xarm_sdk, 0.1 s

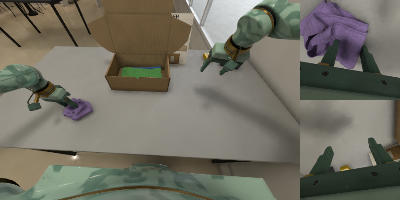R 549 -259 176, 27 0 -96, 17 98 5, 75. L 419 433 21, 0 -15 -99, 9 98 -15, 44. Base. Head 3 56. Camera 173 3 475, 56 3 -83, 5 -100 0
right.set_servo_cartesian([548.9, -258.6, 175.7, 177.0, 15.7, 169.5])
right.set_gripper_position(579)
left.set_servo_cartesian([418.7, 433.0, 21.1, -171.4, 0.9, 174.7])
left.set_gripper_position(343)
base.move(0.0, 0.0, 0.0)
head.move(3.0, 56.1)

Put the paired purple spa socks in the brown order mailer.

right.set_servo_cartesian([549.2, -258.3, 175.7, 177.0, 15.6, 169.5])
left.set_servo_cartesian([418.2, 430.9, 17.6, -171.9, 0.7, 174.7])
left.set_gripper_position(304)
base.move(0.0, -0.1, 0.0)
